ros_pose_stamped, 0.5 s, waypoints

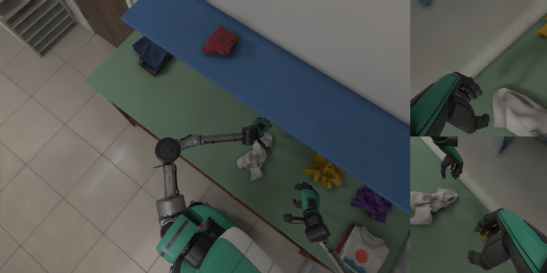R 483 -98 161, 10 12 -99, 92 37 14, 40, tips 15 20 124, 21 74 125, 4 74 125, -13 74 121, -28 77 109. L 649 178 102, 8 -4 -100, -99 15 -8, 40, tips 15 -19 124, 21 -75 125, 4 -74 125, -13 -75 122, -27 -77 109. Base. Camera 218 193 1219, 21 17 -96, 60 -80 0
right_pose: {position: {x: 0.4833, y: -0.0981, z: 0.1612}, orientation: {x: 0.555, y: 0.828, z: 0.079, w: 0.010}}
right_gripper: {position: 0.0397}
right_thumb: {thumb_x: 0.0148, thumb_y: 0.0195, thumb_z: 0.1242}
right_index: {index_x: 0.0209, index_y: 0.0742, index_z: 0.1251}
right_middle: {middle_x: 0.0041, middle_y: 0.0744, middle_z: 0.1253}
right_ring: {ring_x: -0.0127, ring_y: 0.0744, ring_z: 0.1211}
right_little: {little_x: -0.0277, little_y: 0.0768, little_z: 0.1093}
left_pose: {position: {x: 0.6486, y: 0.1777, z: 0.1020}, orientation: {x: -0.650, y: 0.759, z: -0.039, w: 0.017}}
left_gripper: {position: 0.0402}
left_thumb: {thumb_x: 0.0151, thumb_y: -0.0192, thumb_z: 0.1243}
left_index: {index_x: 0.0209, index_y: -0.0746, index_z: 0.1250}
left_middle: {middle_x: 0.0038, middle_y: -0.0742, middle_z: 0.1252}
left_ring: {ring_x: -0.0126, ring_y: -0.0748, ring_z: 0.1217}
left_little: {little_x: -0.0274, little_y: -0.0767, little_z: 0.1094}
base: {forward: 0.0000, left: 0.0000, turn_left: 0.000}

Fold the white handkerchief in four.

right_pose: {position: {x: 0.4755, y: 0.0194, z: 0.1080}, orientation: {x: 0.587, y: 0.808, z: 0.042, w: -0.013}}
right_gripper: {position: 0.0399}
right_thumb: {thumb_x: 0.0147, thumb_y: 0.0196, thumb_z: 0.1243}
right_middle: {middle_x: 0.0041, middle_y: 0.0742, middle_z: 0.1252}
right_little: {little_x: -0.0276, little_y: 0.0769, little_z: 0.1093}
left_pose: {position: {x: 0.4895, y: 0.2469, z: 0.1093}, orientation: {x: -0.532, y: 0.846, z: -0.040, w: -0.019}}
left_thumb: {thumb_x: 0.0151, thumb_y: -0.0188, thumb_z: 0.1245}
left_middle: {middle_x: 0.0040, middle_y: -0.0748, middle_z: 0.1246}
left_ring: {ring_x: -0.0129, ring_y: -0.0749, ring_z: 0.1219}
left_little: {little_x: -0.0280, little_y: -0.0760, little_z: 0.1093}
